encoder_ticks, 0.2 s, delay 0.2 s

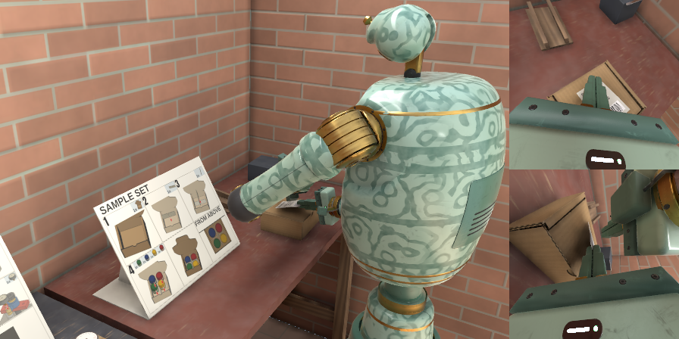R joints 42 28 -102 109 -15 -101 -139, 418 -67 91, 96 12 -23, 23 8 97, 0. L joints 53 18 -84 101 25 -72 -96, 488 -48 108, 67 -37 -64, -48 -88 1, 0. Torso joints 369. Base. Camera -507 1050 784, 67 -65 -37, -69 -72 1
2523,2372,891,3288,1874,901,468,0,2648,2252,1091,3195,2335,1225,961,0,369,0,0,2048

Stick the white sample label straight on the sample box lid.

2517,2366,885,3266,1862,910,481,0,2631,2246,1075,3150,2288,1280,961,5,369,0,0,2048
